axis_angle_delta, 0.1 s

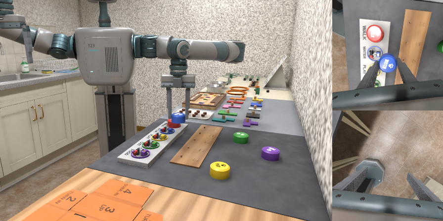R 441 -279 316, 0 0 -100, 0 -100 0, 128. L 471 370 97, 1 1 -100, 16 99 1, 56. Base. Camera 1416 322 387, -96 0 -27, 0 100 0

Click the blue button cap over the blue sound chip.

right position: 0.0 0.0 0.0; rotation: 0.45 -0.89 -0.01 0.1
left position: -2.4 -3.8 -0.9; rotation: -0.04 0.04 1.00 13.0; gripper: 4.6
base: 0.0 0.0 0.0
